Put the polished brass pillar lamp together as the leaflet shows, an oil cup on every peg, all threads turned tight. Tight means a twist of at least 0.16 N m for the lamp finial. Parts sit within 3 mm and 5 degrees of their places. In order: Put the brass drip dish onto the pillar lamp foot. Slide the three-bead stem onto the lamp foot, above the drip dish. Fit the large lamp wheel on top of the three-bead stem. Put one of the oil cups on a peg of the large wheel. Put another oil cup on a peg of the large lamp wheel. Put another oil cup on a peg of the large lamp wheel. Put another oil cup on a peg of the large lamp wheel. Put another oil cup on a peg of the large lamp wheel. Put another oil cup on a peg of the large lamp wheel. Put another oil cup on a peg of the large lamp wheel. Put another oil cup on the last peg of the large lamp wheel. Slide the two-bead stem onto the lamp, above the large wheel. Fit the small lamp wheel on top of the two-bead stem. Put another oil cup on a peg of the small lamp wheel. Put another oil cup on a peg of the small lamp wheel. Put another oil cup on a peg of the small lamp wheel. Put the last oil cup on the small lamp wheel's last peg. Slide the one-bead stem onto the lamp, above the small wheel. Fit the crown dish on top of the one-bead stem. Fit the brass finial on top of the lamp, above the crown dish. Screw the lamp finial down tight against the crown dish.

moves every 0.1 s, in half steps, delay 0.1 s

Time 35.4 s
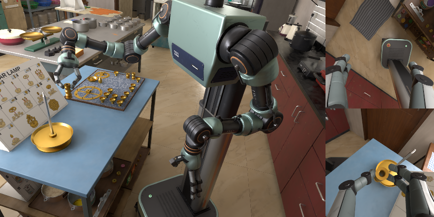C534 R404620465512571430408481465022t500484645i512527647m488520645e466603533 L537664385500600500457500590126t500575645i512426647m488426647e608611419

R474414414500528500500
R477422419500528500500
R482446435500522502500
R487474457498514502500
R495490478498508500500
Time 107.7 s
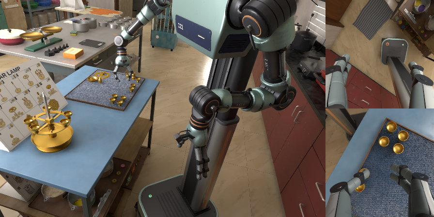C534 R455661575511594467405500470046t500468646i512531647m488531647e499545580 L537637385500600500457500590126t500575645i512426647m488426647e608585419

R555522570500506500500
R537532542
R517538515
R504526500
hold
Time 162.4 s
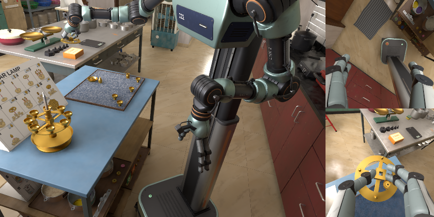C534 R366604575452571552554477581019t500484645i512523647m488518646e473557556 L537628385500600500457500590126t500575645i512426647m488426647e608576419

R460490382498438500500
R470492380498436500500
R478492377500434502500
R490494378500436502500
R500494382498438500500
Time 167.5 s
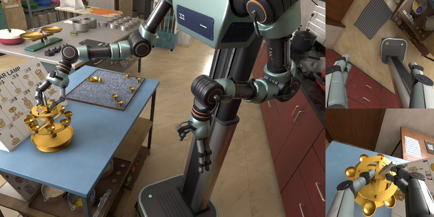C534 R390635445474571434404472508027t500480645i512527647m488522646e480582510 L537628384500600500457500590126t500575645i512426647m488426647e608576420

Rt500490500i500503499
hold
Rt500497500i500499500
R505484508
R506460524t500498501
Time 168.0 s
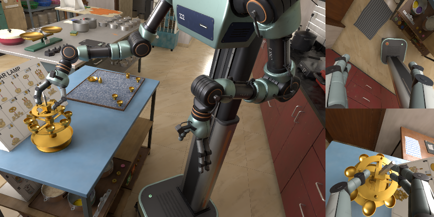C534 R390634445474571434404472508045t500469645i512531646m488530646e480582511 L537628384500600500457500590126t500575645i512426647m488426647e608576420

R509452547
R519464575502496498500
R534486594504490496500
R549510601508482495500
R559526602512476493500
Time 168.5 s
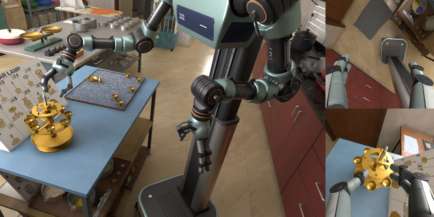C534 R396627463478573435404474502046t500467646i512531647m488531646e484580531 L537628384500600500457500590126t500575645i512426647m488426647e608576420

R563532604514474493500
R565532604516474495500
R563530602514474495500
R563530604514476495500
R565532604516476497500
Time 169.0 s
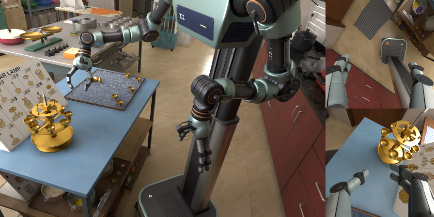C534 R413636493497582443405480476046t500467646i512531647m488531646e489571552 L537628384500600500457500590126t500575645i512426647m488426647e608576419

R565532604516474497500
R565532604516474497500
R565532604516476499500
R565532604516476499500
R565530602516476499500
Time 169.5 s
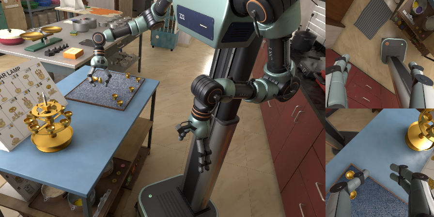C534 R433647525512590458414488450046t500467646i512531647m488531646e495559567 L537628385500600500457500590126t500575645i512426647m488426647e608576419

R565532602516474501500
R563532600514474503500
R563530600514476503500
R565530600516476503500
R565530600516476505500
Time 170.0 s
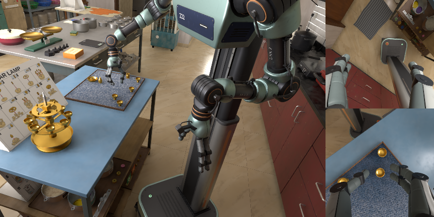C534 R449655551517595473427494432046t500467646i512531647m488531646e500548575 L537628385500600500457500590126t500575645i512426647m488426647e608576420

R563532598514476505500
R560532592512478505500
R547536571510484503500
R525544538506490502500
R509538513504496502500
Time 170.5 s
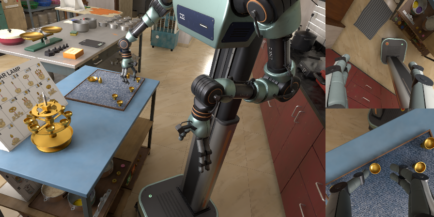C534 R463665575517598486442499419046t500467646i512531647m488531646e505550575 L537628385500600500457500590126t500575645i512426647m488426647e608576419

R502518500
hold
hold
hold
hold
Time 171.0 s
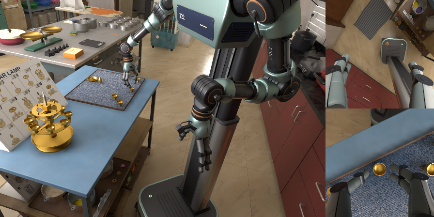C534 R464670576517598488443500418046t500467646i512531647m488531646e506553573 L537628385500600500457500590126t500575645i512426647m488426647e608576419

hold
R500498496
hold
hold
hold
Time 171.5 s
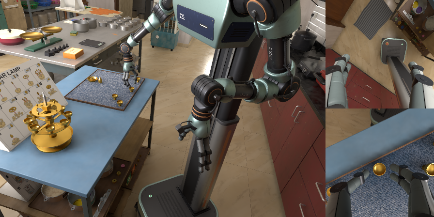C534 R464670576517598488443500418046t500467646i512531647m488531646e506553573 L537628385500600500457500590126t500575645i512426647m488426647e608576419

R502516502t500506500i500495500m500496500
R502532504
R502536502t500506500i500495500m500496500
R502528500t500506500i500495500m500496500
R502516498t500506500i500495500m500496500
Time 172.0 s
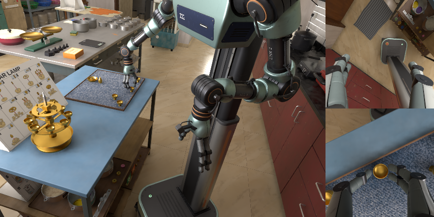C534 R464677576517598487442499418034t500475646i512525647m488526646e505561567 L537628385500600500457500590126t500575645i512426647m488426647e608576420

Rt500506500i500495500m500496501
Rt500501500i500499500m500496501
Rt500502499m500499500
Rt500505498i500496499m500498499
Rt500509497i500493498m500495498
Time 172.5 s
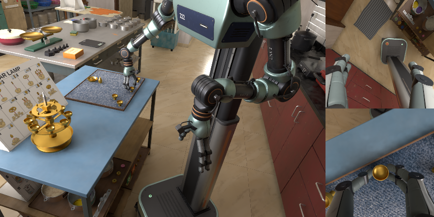C534 R464678576517598488443500418029t500478646i512523647m488524647e505562567 L537628385500600500457500590126t500575645i512426647m488426647e608576420

Rt500508498
Rt500507498
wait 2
R500472498
R498446494
R492444472
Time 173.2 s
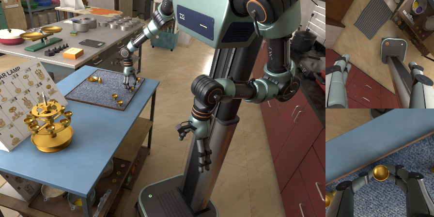C534 R464674576517598488443500418027t500478646i512523647m488523647e506556571 L537628385500600500457500590126t500575645i512426647m488426647e608576420

R486452443500502500500t500507498
R478460411
R471468390500504498500
R466470378
R466470376498504500500
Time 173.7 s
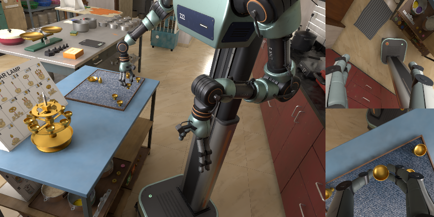C534 R457662552517598488441501419027t500478646i512523647m488523647e505553573 L537628385500600500457500590126t500575645i512426647m488426647e608576419

R466470378498506500500
R466470378
R464470380500504500500
R464468378500504500500
R462466378500504500500
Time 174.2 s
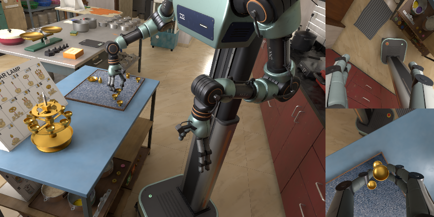C534 R448655522517598487438500422027t500478646i512523647m488523647e504570559 L537628385500600500457500590126t500575645i512426647m488426647e608576420

R460466378500504500500
R460466382500504500500
R458464381500504500500
R456464387500504500500
R452460385500504500500
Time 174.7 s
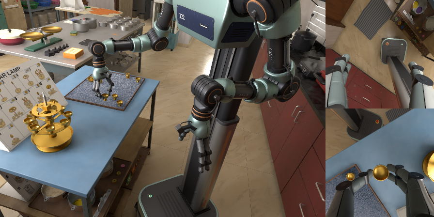C534 R436646489516598486435500424027t500478646i512523647m488523647e497585529 L537628384500600500457500590126t500575645i512426647m488426647e608576420

R448458387500504502500
R447458393500504502500t500508498i500493498m500494498
R443454398500504500500
R437450404500504500500
R430444406500504502500
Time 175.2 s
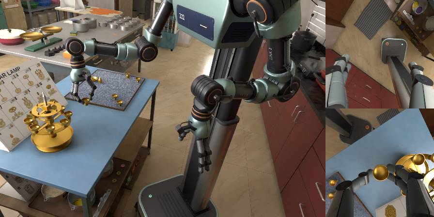C534 R421634459516598486432501427027t500478646i512523647m488523646e482583498 L537628384500600500457500590126t500575645i512426647m488426647e608576420

R426442417500504502500
R430450441t500509497i500492498m500493498
R437462462498502500500
R461498481
R482528495
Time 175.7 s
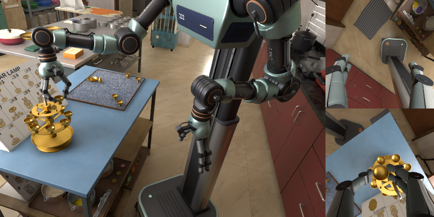C534 R402622442516598485430501429027t500479646i512522647m488523646e464569484 L537629384500600500457500590126t500575645i512426647m488426647e608576420

R496528502500500502500
hold
hold
hold
hold
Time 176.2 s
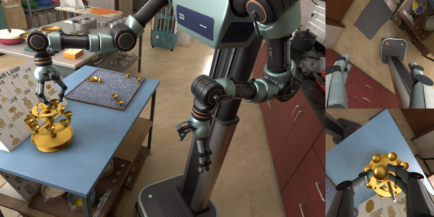C534 R401627442515598485430500429027t500479646i512522647m488523646e464568483 L537628384500600500457500590126t500575645i512426647m488426647e608576420

hold
hold
R504498502
hold
R502498502
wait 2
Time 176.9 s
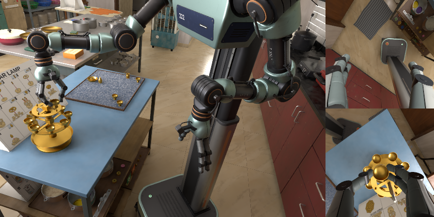C534 R401627442515598485430500429027t500479646i512522647m488523646e464569484 L537628384500600500457500590126t500575645i512426647m488426647e608576420

R502506502
R502514502502500502500
R502516502
R502514500
R502512500
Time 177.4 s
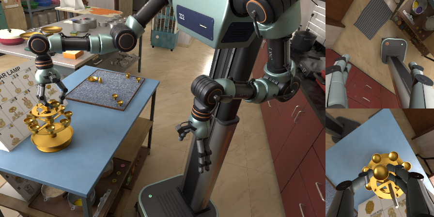C534 R401631442515598486430501429027t500479646i512522647m488523646e464568483 L537628384500600500457500590126t500575645i512426647m488426647e608576420

R502510500
R502506502
hold
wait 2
Rt500504499i500496499m500497499
R502498500500496500500t500501500i500499500m500499500
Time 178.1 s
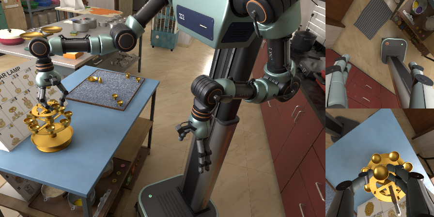C534 R401633442514598486430500429027t500479646i512522647m488523646e464568483 L537628384500600500457500590126t500575645i512426647m488426647e608576420

R502496500t500499500i500502500m500502500
R502490500500496500500t500497500i500503500m500503500
R506466502500500500500t500496500i500504500m500504500
R512442503500506502500t500491500i500507500m500508500
R533448518500508500500m500505500
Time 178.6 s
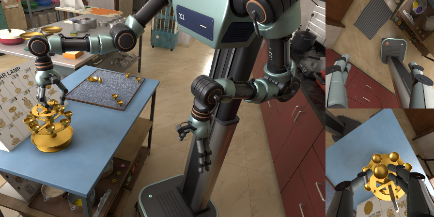C534 R401628442514598487431500428035t500474646i512526647m488527647e466570484 L537628384500600500457500590126t500575645i512426647m488426647e608576420

R553472539500506500500t500495499
R557502572500508500500i500501500
R555526601500510498500
R548540615500512498500
R542542615500510498500
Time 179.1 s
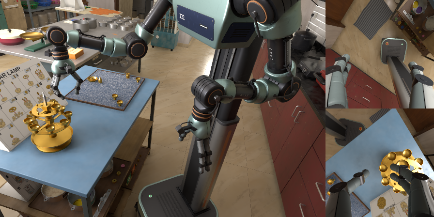C534 R414627459513598485425500434046t500468645i512531647m488531647e480582503 L537628384500600500457500590126t500575645i512426647m488426647e608576420

R540546618500510498500
R538546612500512500500
R538548614500512500500
R536546614498510500500
R536546616498510500500
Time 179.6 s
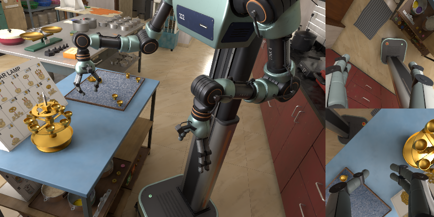C534 R424640491511598484418500442046t500468645i512531647m488531647e491580537 L537628384500600500457500590126t500575645i512426647m488426647e608576419

R536546614500510500500
R536544612500510500500
R536544612500510500500
R538546612500512500500
R538548612500512500500
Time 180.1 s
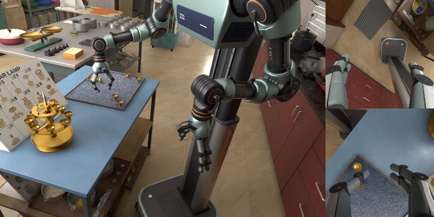C534 R434653523510598482413500451046t500468645i512531647m488531647e498567560 L537628385500600500457500590126t500575645i512426647m488426647e608576419

R535546608500510500500
R530544596500508500500
R520548561500506500500
R510550529
R504532506
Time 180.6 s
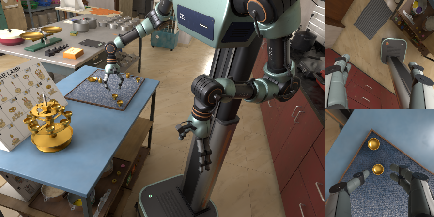C534 R441667546509598481409500458046t500468645i512531647m488531647e500565563 L537628385500600500457500590126t500575645i512426647m488426647e608576420

hold
hold
R502498500
R502502500t500504500i500495500m500496500
R502516502i500494500m500495500
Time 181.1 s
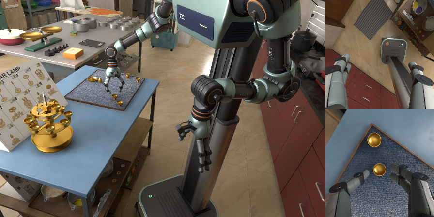C534 R441669547509598481409500458046t500468645i512531647m488531647e500566562 L537628385500600500457500590126t500575645i512426647m488426647e608576420

R504530504t500504500i500494500m500495500
R504534500t500504500i500494500m500495500
R502528498t500504500i500494500m500495500
R502516498t500504500i500494500m500495500
Rt500504500i500500499m500495500
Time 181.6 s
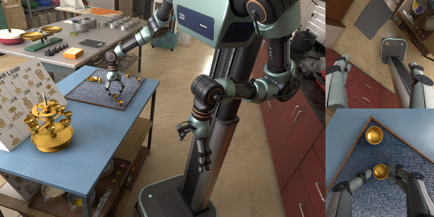C534 R442677547509598481409500458030t500475645i512521647m488523647e499571556 L537628385500600500457500590126t500575645i512426647m488426647e608576420

Rt500499500i500499499m500499500
Rt500503499i500496499m500498499
Rt500506498i500493498m500496498
Ri500494499m500496499
hold
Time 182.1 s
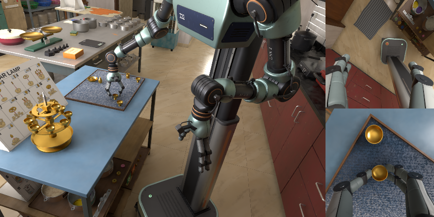C534 R442678548509598481409500458028t500475645i512520646m488521646e499571556 L537628385500600500457500590126t500575645i512426647m488426647e608576420

hold
Rm500496499
hold
Rt500506499
R500496498
Ri500494499m500495499
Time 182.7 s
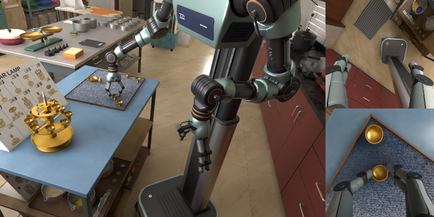C534 R442677547509598481409500458028t500476645i512520647m488521646e499571556 L537628385500600500457500590126t500575645i512426647m488426647e608576420

R500498500t500507498
hold
R502494498t500508498i500494498
R500470500i500493498m500494498
R494444498502502500500
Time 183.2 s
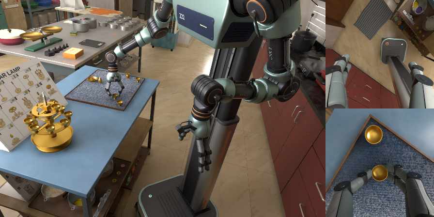C534 R441675548509598481409500458027t500476645i512520647m488521647e500569558 L537628385500600500457500590126t500575645i512426647m488426647e608576420

R473440490500508500500
R450448477500516500500
R429452453500530500500t500509497
R415452432500540500500
R418452419500542500500
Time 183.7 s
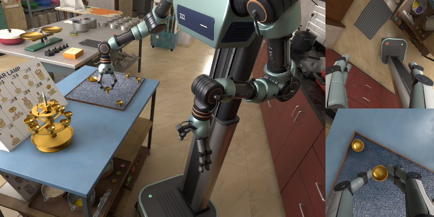C534 R426661539505598480402500478027t500476645i512520647m488521646e494567559 L537628385500600500457500590126t500575645i512426647m488426647e608576420

R420450413500544500500
R428452411500544500500
R427450405500546502500
R431450404500546502500
R435448402500546500500
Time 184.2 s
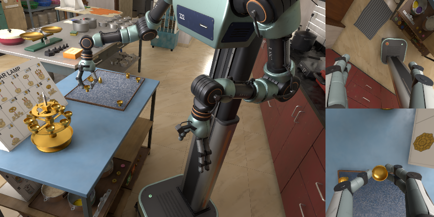C534 R405648514496598480402500520027t500476645i512520647m488521646e483574543 L537628385500600500457500590126t500575645i512426647m488426647e608576420

R437448400500546500500
R441450400500546500500
R443450396500546502500
R447448391500546502500
R453450393500546500500
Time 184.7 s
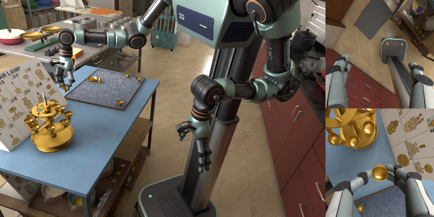C534 R388635486488598484420500560027t500476645i512520647m488521646e471576519 L537628384500600500457500590126t500575645i512426647m488426647e608576420

R452448389500546500500
R459450391500544500500
R466450388500544502500
R483462401502536502500
R494476416500528502500
